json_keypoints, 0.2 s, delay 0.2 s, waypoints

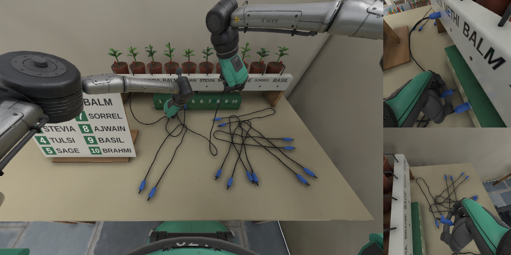R 570 -133 215, 47 11 -88, -56 -73 -39, 2, tips 18 34 106, 18 57 108, 6 44 63, -10 42 56, -22 41 51. L 629 70 28, 41 -29 -86, 0 -95 32, 1, tips 19 -36 106, 19 -60 107, 7 -45 62, -10 -44 56, -23 -42 51. Base. Head 0 43. Camera 137 0 490, 64 0 -77, 0 -100 0
{"right": {"points": [513.7, -146.7, 320.2, 576.1, -125.2, 219.4, 563.7, -141.4, 210.7], "thumb": [17.7, 33.8, 106.0], "index": [18.4, 57.4, 107.7], "middle": [6.4, 44.4, 63.1], "ring": [-10.4, 42.0, 56.3], "little": [-21.7, 40.9, 51.2]}, "left": {"points": [579.9, 104.8, 131.1, 629.3, 59.5, 31.0, 629.2, 79.7, 24.1], "thumb": [18.6, -36.3, 105.8], "index": [18.5, -60.1, 107.0], "middle": [6.7, -45.2, 62.4], "ring": [-10.5, -43.7, 55.8], "little": [-22.7, -42.4, 50.9]}, "base": [0.0, 0.0, 0.000], "head": [0.001, 0.750]}

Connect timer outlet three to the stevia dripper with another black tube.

{"right": {"points": [513.7, -146.7, 320.3, 575.5, -126.0, 219.1, 564.3, -140.6, 211.2], "thumb": [18.3, 38.6, 103.7], "index": [19.4, 50.8, 103.7], "middle": [6.4, 44.5, 63.1], "ring": [-10.7, 42.2, 56.1], "little": [-21.2, 40.9, 51.0]}, "left": {"points": [585.9, 104.8, 131.6, 635.6, 60.2, 31.3, 635.5, 79.1, 24.9], "thumb": [19.0, -41.1, 103.7], "index": [19.4, -55.8, 104.8], "middle": [6.8, -45.2, 62.5], "ring": [-10.1, -43.0, 56.0], "little": [-22.1, -41.6, 50.9]}, "base": [0.0, 0.4, 0.000]}
